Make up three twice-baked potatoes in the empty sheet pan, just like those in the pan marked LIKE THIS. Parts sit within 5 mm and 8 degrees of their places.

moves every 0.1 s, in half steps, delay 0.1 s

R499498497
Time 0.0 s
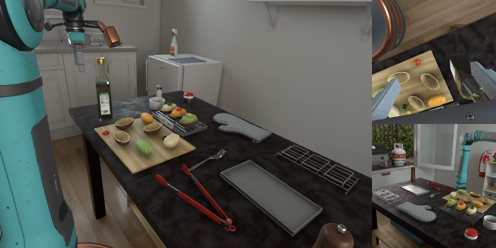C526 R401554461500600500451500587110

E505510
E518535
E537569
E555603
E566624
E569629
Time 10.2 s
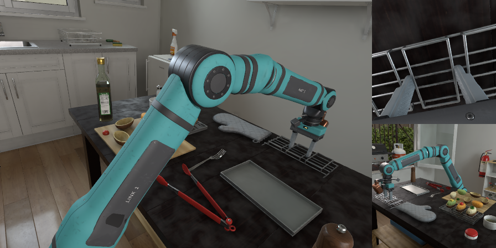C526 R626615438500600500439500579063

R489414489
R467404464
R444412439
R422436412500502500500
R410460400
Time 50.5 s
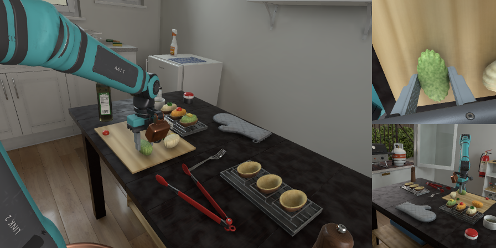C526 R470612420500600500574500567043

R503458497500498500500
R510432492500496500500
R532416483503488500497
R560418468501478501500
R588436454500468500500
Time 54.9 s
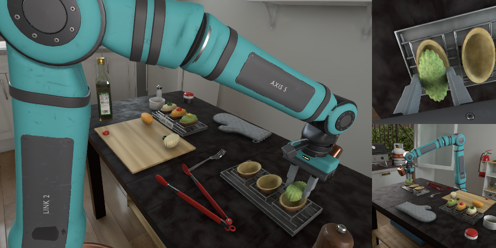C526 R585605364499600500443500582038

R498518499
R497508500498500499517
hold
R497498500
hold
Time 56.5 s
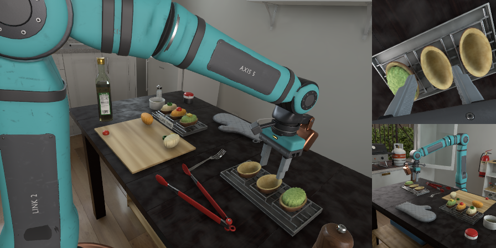C526 R566598382500600500463500593060

R397498599500536500500
R397498598502536501500
R397498598502536500500
R398498596502536500500
R398498597502536502500
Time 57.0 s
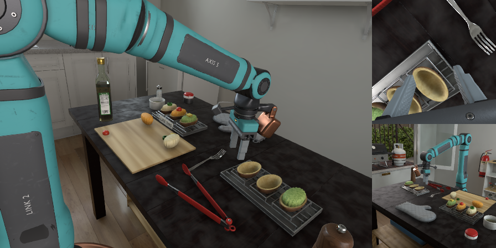C526 R545598403500600500489500599060

R397498598502536502500
R397498599502538502500
R398498598500538500500
R397498598500536500500
R398498597500536500500
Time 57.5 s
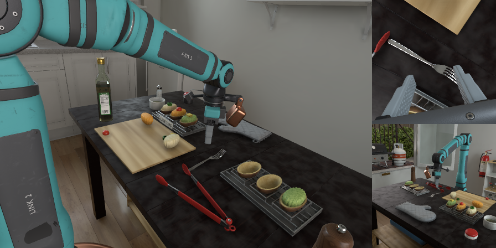C526 R523598424500600499516500599060

R398498597502536502500
R398498597502536501500
R398498598502536501500
R397500597501536502500
R398500598501536502500
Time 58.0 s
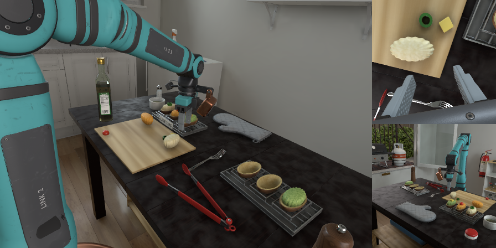C526 R502598445501600500542500591060

R398498597501536502500
R399498598503536501500
R398498597501536502500
R399500596501536502500
R399504595501536502500
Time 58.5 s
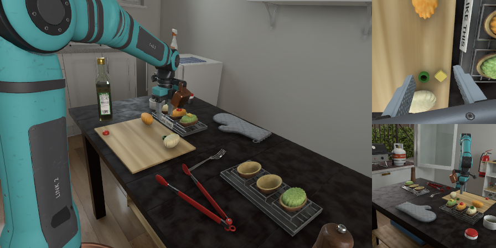C526 R480598465500600500564500577060

R407510588501534501500
R419516577501530501500
R444522555501520501500
R466522531502512501500
R485516513
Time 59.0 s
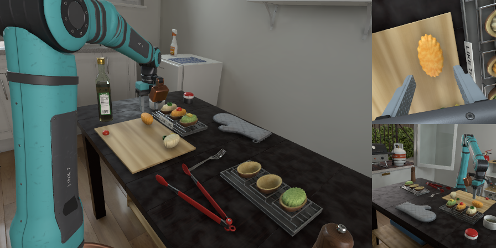C526 R463601482500600500579500561060

hold
hold
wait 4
R501496496
hold
hold
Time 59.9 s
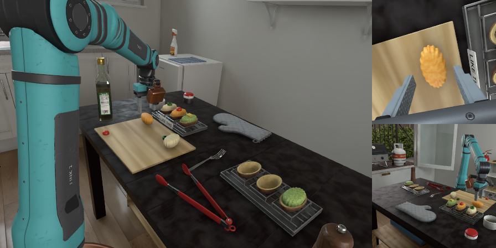C526 R462603483500600500580500560060

hold
hold
R500510497
R500524497500500500497
R500538497
R500542497500500500497
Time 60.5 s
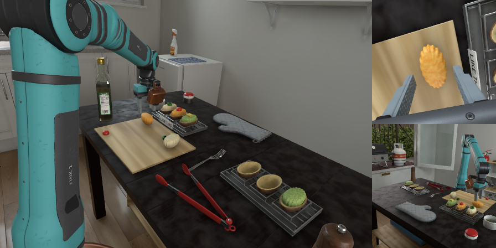C526 R462605483500600500580500560057

R500536497
R500526497500500500497
R500514497
R500506497500500500497
hold
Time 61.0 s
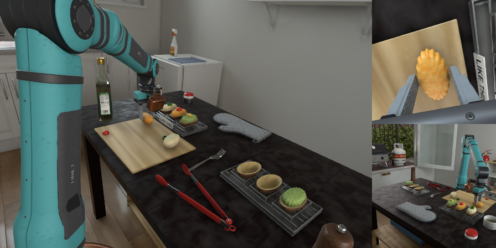C526 R462612483500600500580500560048

hold
R500498497501500498497
hold
R500498497500500500497
hold
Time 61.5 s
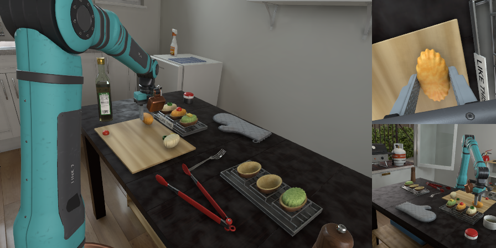C526 R462612483500600500580500560045

R498490499
R498480499500500500497
R502456497
R506430492501498498500
R521410478501490498497
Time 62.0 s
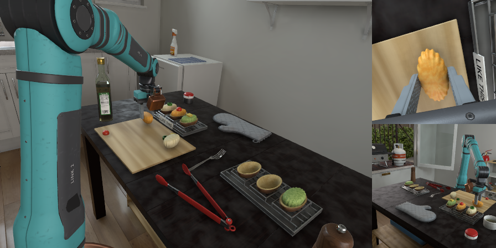C526 R462609483500600500580500560042

R543404457500482500500
R569420434500472500500
R586444418500466500500
R596468408500462500497
R599486404500460500500
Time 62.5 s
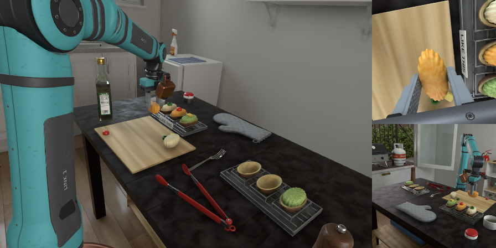C526 R474593472500600500569500573040

R603494403500460500500
R604498403500460500500
R602498402499460498500
R602498402499458498500
R602498402499458498497
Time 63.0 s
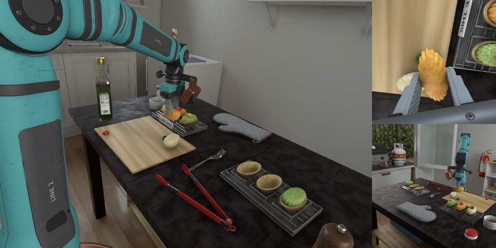C526 R496592452499600500544500590039

R603498402501458497500
R602498403501460497500
R602500403499460498500
R604498402500460498500
R604498401500460498500
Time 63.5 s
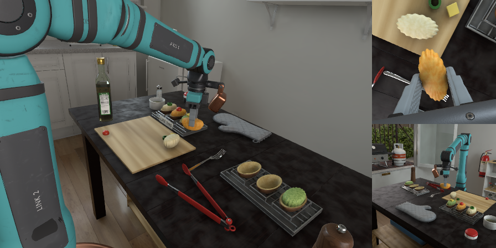C526 R518592432499600501516500599038

R603498402500458498500
R602498401498458498500
R603500403498458498500
R604500402498460498500
R602498404500460500500
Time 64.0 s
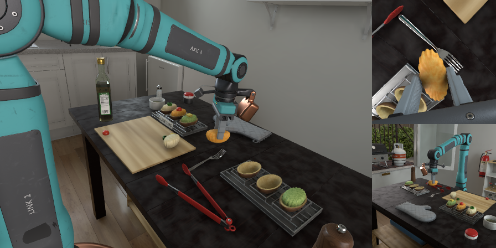C526 R537592413499600500488500599038

R603498403500460500500
R604500404500460500500
R603504404499460498500
R598510409499460497500
R587516416499464497500
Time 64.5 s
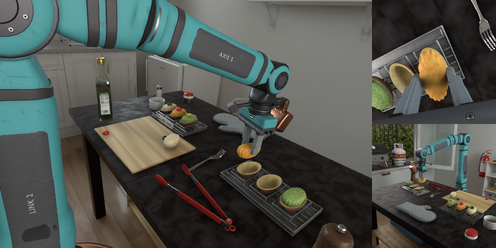C526 R561592391499600501457499590038

R570524435498472499500
R543528458498482499500
R521522478
R507514493
R502504497
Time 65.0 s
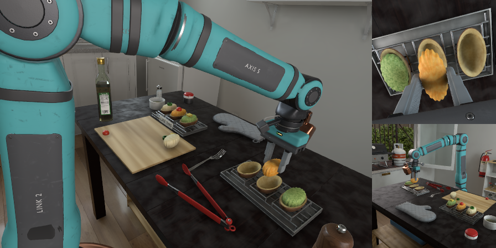C526 R573597380499600500443500582038

hold
hold
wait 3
R496498502
hold
hold
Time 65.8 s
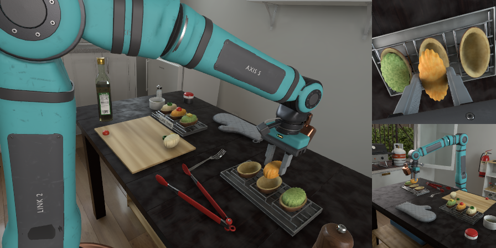C526 R573598380500600500443500582038

hold
hold
R498512499
R500530500
R500546500
R500550500
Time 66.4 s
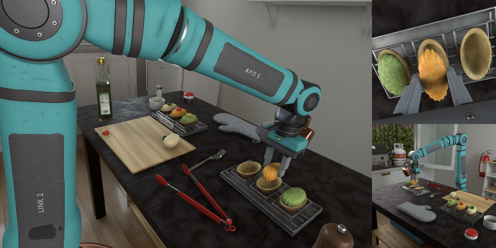C526 R573602380500600500443500582038

R498542499
R498532499
R500518500
R499508502500498500517
R497502500
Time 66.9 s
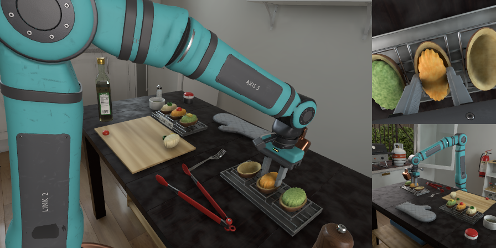C526 R573609380500600500443500582041

hold
R498498499
R498496499
R498486499
R496474502
R483454510
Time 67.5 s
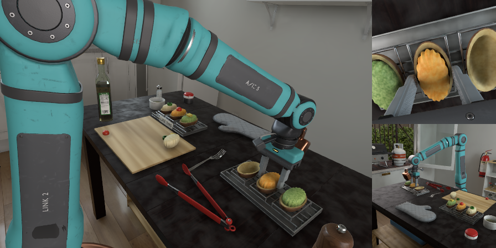C526 R573608380500600500442500582055

R467440523500496500500
R435444543501492498500
R410458561501488498500
R393478575500486500500
R389488579500486500505
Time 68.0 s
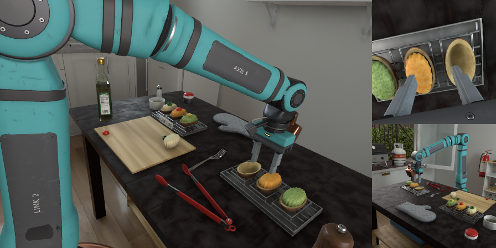C526 R562598388500600500438500579055

R388496579502486501500
R386498577502486501500
R385498577502486501500
R386498578501486501500
R386500579501486501500
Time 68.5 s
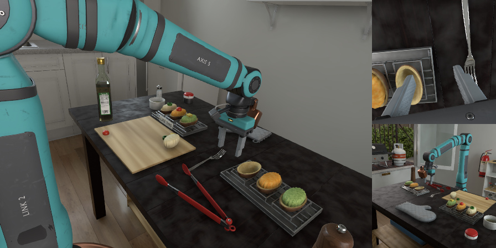C526 R539598405500600500430501572060

R386500578501486501500
R386498577501486501500
R387498578501486501500
R386500577501486501500
R387504578501486502500
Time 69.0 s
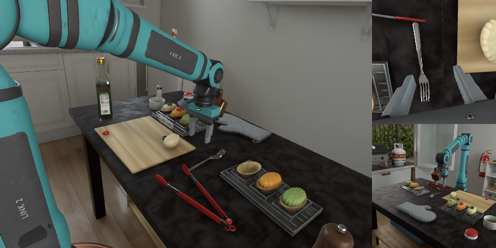C526 R515598422500600500423500564060

R396512572501486502500
R410518560501488502500
R437524542
R462522525501496502500
R482516513
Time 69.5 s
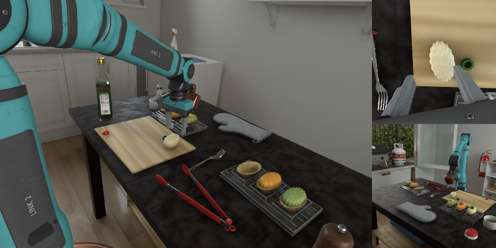C526 R496601435500600500418500557060

hold
hold
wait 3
R501498497
R501498494
hold
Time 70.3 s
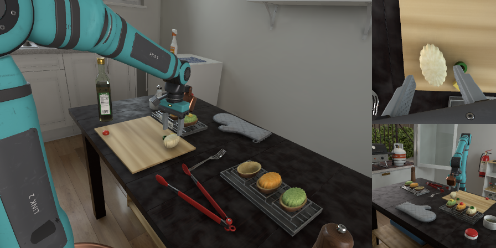C526 R494603436500600500418500557060

hold
hold
hold
R499510498
R499524498500500500497
R499538498
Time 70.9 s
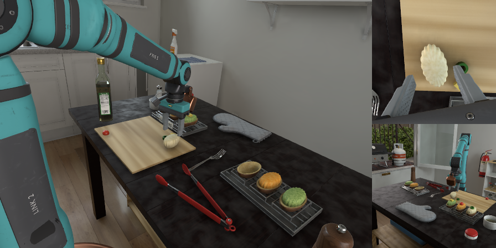C526 R495604436500600500418500557060

R499542498
R499534498500498500497
R499524498
R499514498500500500497
R499508498
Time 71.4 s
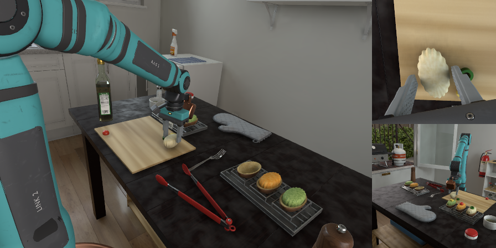C526 R495611436500600500417500556051

R499502498500500500497
hold
R499498498502500499497
hold
R499498498500500500497
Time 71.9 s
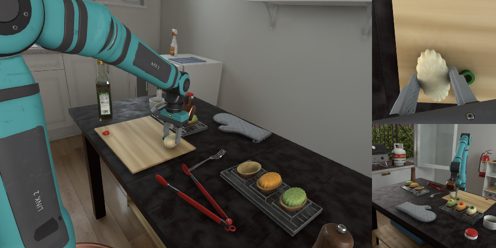C526 R495612436500600500418500557045

hold
R501496497
R501486497500500500497
R501472497
R502444496
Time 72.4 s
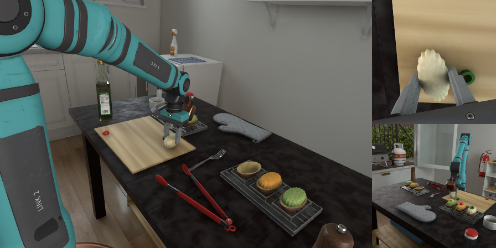C526 R495611436500600500418500557042

R510420490502502499497
R536406478502506499500
R563410461500510500500
R591432446500514500500
R606456435500516500497
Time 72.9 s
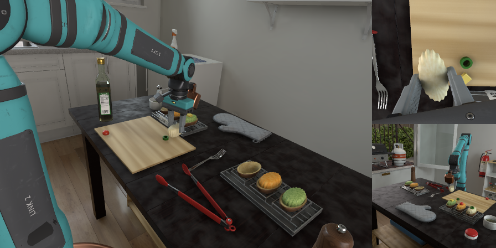C526 R501596432500600500420500560040

R615478430500518500500
R616490428499518498500
R618496429499518498500
R619498429499518499500
R618500430499518499500
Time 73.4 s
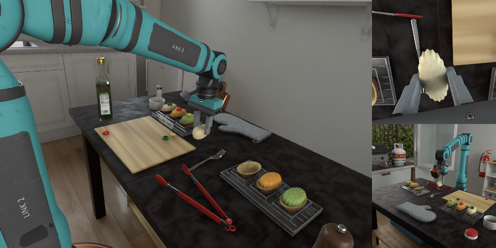C526 R526591418499600501428499569039

R618500428499518499497
R617502429499518499500
R615506429499518499500
R608514435498516499500
R594520445500514497500
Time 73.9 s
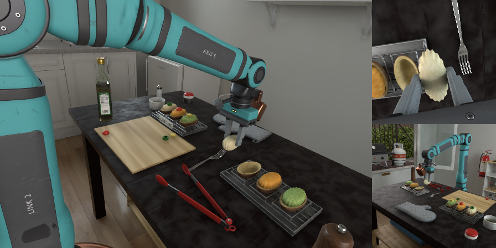C526 R551592403499600500438499579038

R565526462500510497500
R537526477
R514518490
R503508495
hold
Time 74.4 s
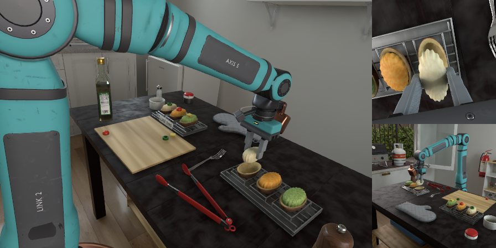C526 R562597397500600500443500582038

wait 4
R497498500
hold
hold
hold
R500512500
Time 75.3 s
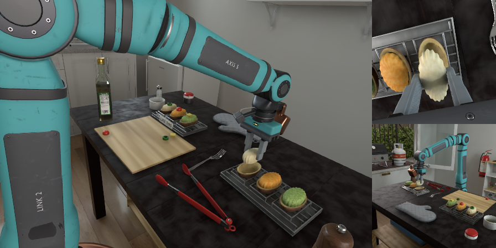C526 R562597396500600500443500582038

R500526500
R500542500
R498548499
R497544500
R497536500
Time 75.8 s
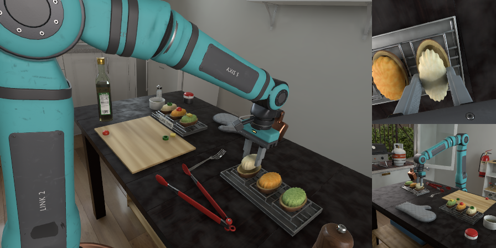C526 R562606397500600500443500582038

R498522499
R498510499500500500517
hold
hold
hold
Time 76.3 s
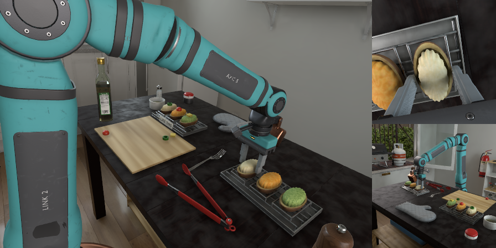C526 R562609397500600500443500582055

hold
R498488499
R497474500
R486454510500502500500
R471440524500508500500
R445444547500516500500
R422460568500522500500
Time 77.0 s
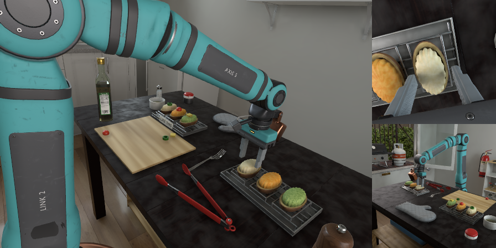C526 R559602399500600500445500583055

R407478581500526500500
R400488585500526500497
R398494586502528501500
R398498586502528501497
R398498586502528501500
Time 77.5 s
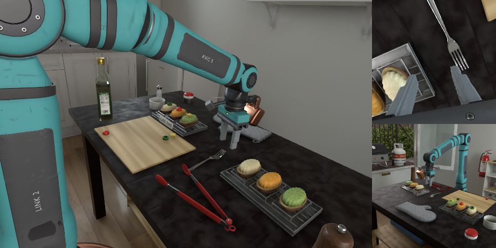C526 R540598416501600500461501592049

R400500585501528503497
R400498586501528503500
R401500587501528502497
R400498586500528500500
R400502585500528500497
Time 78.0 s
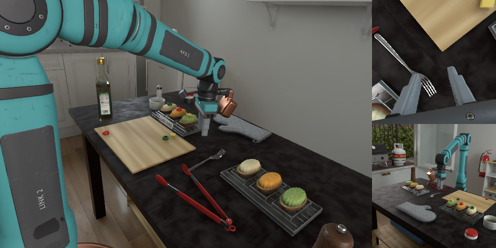C526 R519598435500600500481500598043

R398508584500528500500
R403518582502526502500
R416534571502522502500
R433546557502518502500
R458548535
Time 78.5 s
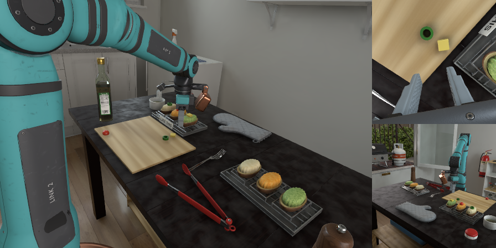C526 R499602452500600499500501600040

R478540516
R492524504500502500500
hold
hold
hold
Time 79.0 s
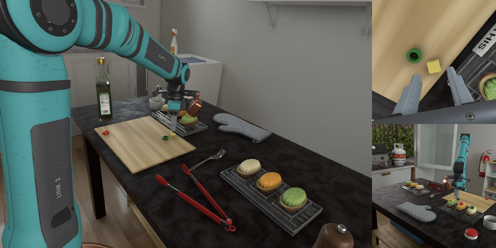C526 R495608456500600499504501600040

hold
hold
hold
R502496496
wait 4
R498510498
R498524498502502500497
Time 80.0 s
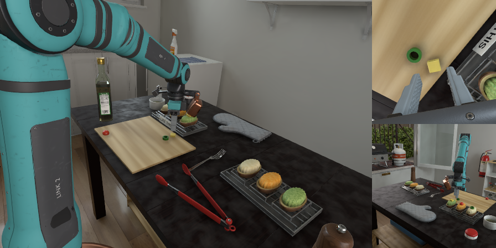C526 R495608455500600499504501600040

R498538498
R500540498502502500497
R500536498500500500500
R500526498500500500497
R498516498
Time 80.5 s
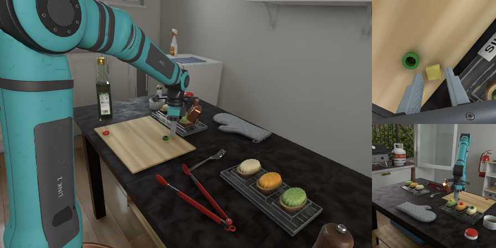C526 R495616456500600500505500600031

R498506498500500500497
hold
R500498498
R500498498500500500497
hold
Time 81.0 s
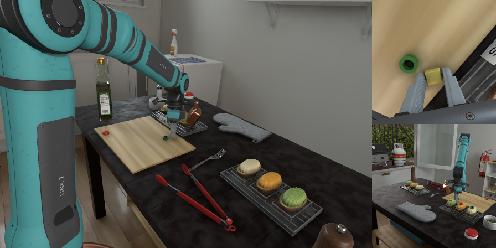C526 R495618456500600500505500600025

R500498498500500500497
hold
R500496498500500500497
hold
R500490498
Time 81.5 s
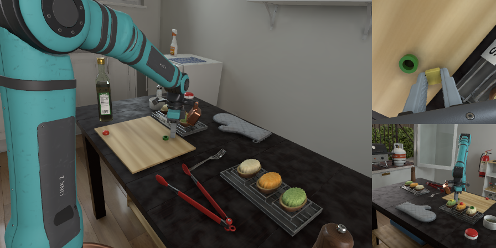C526 R495618456500600500505500600022

R500480496
R500458496
R504430492
R517408481502496500500
R536398460502492500500
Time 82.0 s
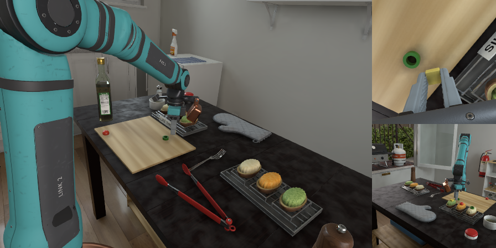C526 R495610455500600500505500600021

R559408437500486500500
R578434418500484500500
R589460405500482500500
R596482400500480500500
R597492398500478500500
